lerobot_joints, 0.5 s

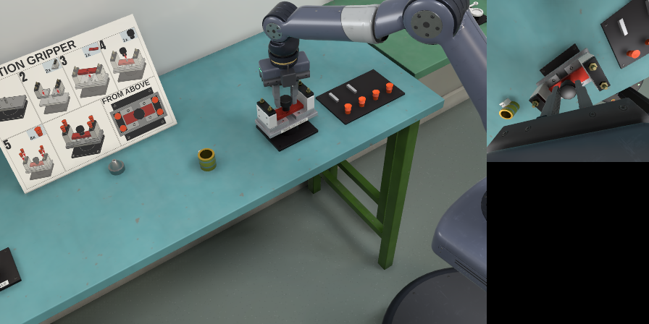R joints -19 49 55 0 76 -135, 605 189 101, 0 0 -100, -44 -90 0, 30. Torso joints 471. Base. Camera -203 880 1030, 57 -38 -73, -63 -77 -9
{"j1.pos": -19.1, "j2.pos": 49.4, "j3.pos": 54.7, "j4.pos": 0.0, "j5.pos": 75.7, "j6.pos": -134.5, "grip.pos": 27, "t1.pos": 471.4, "forward.pos": 0.0, "left.pos": 0.0, "turn_left.pos": 0.0}

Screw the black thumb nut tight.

{"j1.pos": -19.0, "j2.pos": 49.4, "j3.pos": 54.8, "j4.pos": 0.4, "j5.pos": 75.7, "j6.pos": -72.0, "grip.pos": 0, "t1.pos": 471.3, "forward.pos": -0.1, "left.pos": -0.2, "turn_left.pos": 0.0}
